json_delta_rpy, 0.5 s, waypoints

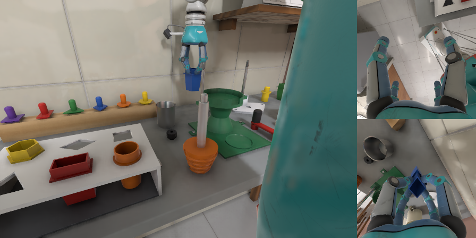R 402 -572 158, 1 0 -100, -43 -90 0, 27, tips 0 -18 124, 22 0 124, 0 22 124, -20 0 123. L 395 140 329, 0 0 -100, 0 -100 0, 126, tips 0 73 123, 73 0 123, 0 -73 123, -73 0 123. Base. Head -56 25. Camera 129 -76 242, 50 -75 -43, -83 -56 0

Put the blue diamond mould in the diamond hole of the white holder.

{"right": {"position": {"x": 13.9, "y": 180.7, "z": 17.4}, "rotation": {"roll": -0.1, "pitch": -0.2, "yaw": 18.4}, "grip": 0.10, "thumb": {"thumb_x": 0.0, "thumb_y": 8.5, "thumb_z": -3.9}, "index": {"index_x": -11.3, "index_y": 0.0, "index_z": -5.0}, "middle": {"middle_x": 0.0, "middle_y": -11.5, "middle_z": -5.0}, "ring": {"ring_x": 10.0, "ring_y": 0.0, "ring_z": -4.5}}}
